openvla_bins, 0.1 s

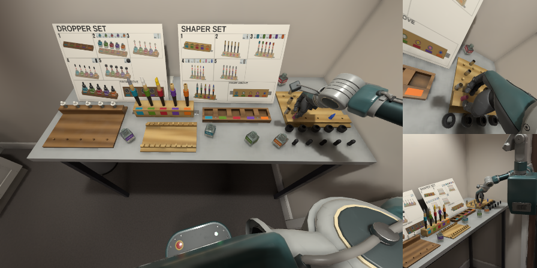R 382 -86 630, 0 55 83, 36 -78 51, 18, tips 15 30 124, 23 62 125, 6 63 125, -10 40 66, -22 39 60. Base. Camera 536, 0 -55 -83

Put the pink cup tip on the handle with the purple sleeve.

128 131 132 127 128 128 39 128 130 128 128 128 128 128 127 128 128 128 128 128 128 127 128 128 128
